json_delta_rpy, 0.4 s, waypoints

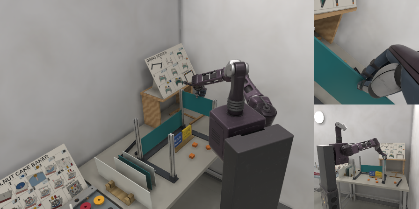R 672 -148 313, 18 7 -98, 62 -78 6, 0, tips 12 34 104, 17 45 105, 3 44 105, -11 42 102, -24 40 91. Base. Camera -726 563 1157, 83 -25 -50, -33 -94 -7

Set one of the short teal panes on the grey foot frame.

{"arm": {"position": {"x": 0.0, "y": 0.0, "z": -50.0}, "rotation": {"roll": 0.2, "pitch": -0.7, "yaw": 0.0}, "thumb": {"thumb_x": -0.9, "thumb_y": 27.0, "thumb_z": -14.9}, "index": {"index_x": -0.8, "index_y": -19.8, "index_z": -10.7}, "middle": {"middle_x": 0.8, "middle_y": -3.9, "middle_z": -1.3}, "ring": {"ring_x": 0.6, "ring_y": -2.2, "ring_z": -0.9}, "little": {"little_x": 2.0, "little_y": -1.0, "little_z": -1.0}}}
